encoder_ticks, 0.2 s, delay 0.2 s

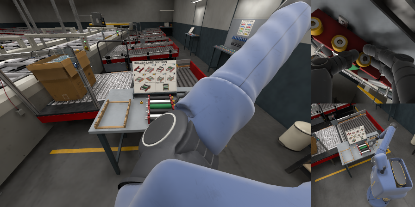R joints 49 135 -121 105 23 39 -53, 117 -882 55, 75 13 -65, -52 73 -45, 15, tips 0 -20 176, 15 9 174, -15 26 179. Torso joints 673. Base. Head -74 37. Camera 73 -94 654, 22 -77 -60, -96 -28 0
2611,3581,676,3238,2307,2488,1442,15,0,-20,176,15,9,174,-15,26,179,673,0,0,2048,1208,2465

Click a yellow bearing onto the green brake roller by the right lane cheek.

2612,3582,676,3238,2307,2489,1443,26,0,-26,176,15,17,176,-15,31,179,673,0,0,2048,1209,2465
